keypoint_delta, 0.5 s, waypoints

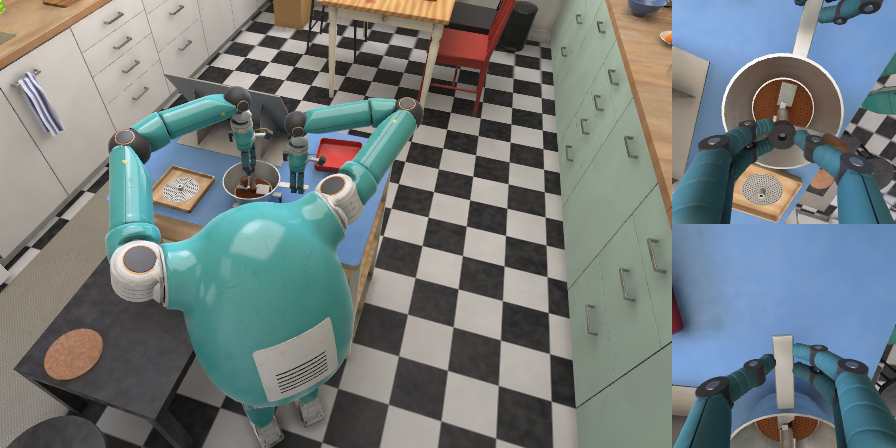R -86 945 970, -1 100 0, -12 0 -99, 16, tips 0 -17 144, 12 16 146, -12 16 146. L -241 886 989, 1 100 0, 7 0 -100, 19, tips 0 19 145, 12 -18 146, -12 -18 146. Base. Camera 1031, 2 76 65, 100 -3 0

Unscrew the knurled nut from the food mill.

R500500500499499485503499514t500529485i500477489m500477489 L502500501520500531480500468t500470484i500526488m500525488 B500500500
